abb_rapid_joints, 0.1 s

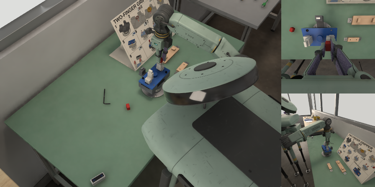R joints 97 111 -63 110 -60 106 12, 545 -226 191, 0 0 -100, 18 -98 0, 14. Torso joints 610. Base. Camera -106 454 1173, 45 -39 -80, -65 -76 0
MoveAbsJ [96.8,111.3,-63.3,110.3,-59.6,105.5,12.3], vmax, fine, tool0;
g_MoveTo 14.1;
Set_torso [609.8];
Set_base [0.0,0.0,0.0];

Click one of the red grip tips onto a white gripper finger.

MoveAbsJ [96.9,110.9,-63.7,110.8,-60.0,105.1,12.4], vmax, fine, tool0;
g_MoveTo 0.2;
Set_base [-0.1,-0.2,0.0];
